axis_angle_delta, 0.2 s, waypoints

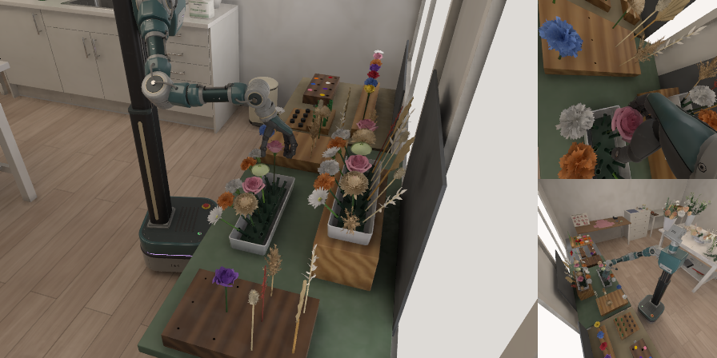R 501 -496 157, -11 -31 -94, 87 43 -24, 72, tips 15 3 125, 21 90 126, 4 90 125, -13 90 122, -27 91 109. Base. Camera 494 -1661 893, -1 81 -59, 100 3 3

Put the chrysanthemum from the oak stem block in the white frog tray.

position: 0.1 0.4 1.4; gripper: 7.2; thumb: 0.0 0.0 0.0; index: 0.0 0.0 0.0; middle: 0.0 -0.1 0.0; ring: 0.0 0.0 0.0; little: 0.0 0.1 0.0
base: 0.0 0.0 0.0
